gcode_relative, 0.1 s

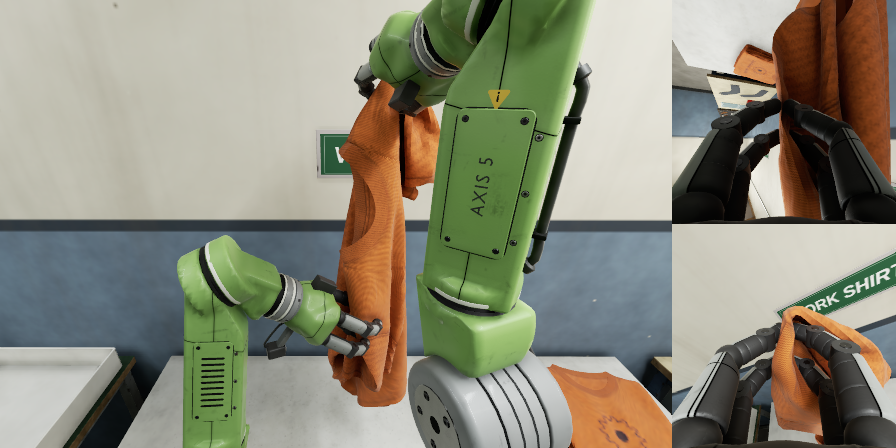R 579 -66 846, 95 17 -26, 2 -88 -48, 0, tips 19 -4 147, 18 11 147, -18 5 146, -18 -5 147. L 500 -48 493, 29 -73 -62, 93 37 0, 0, tips 18 6 148, 18 -10 148, -18 -6 148, -18 7 147. Base. Head 0 26. Camera 126 0 862, 90 0 -44, 0 -100 0

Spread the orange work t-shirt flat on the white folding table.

T1 G91 G1 X0.1 Y-5.1 Z-3.1 A3.0 B1.1 C-1.0 S0.0
T2 G91 G1 X4.0 Y11.8 Z9.9 A2.0 B-3.0 C1.0 S0.0
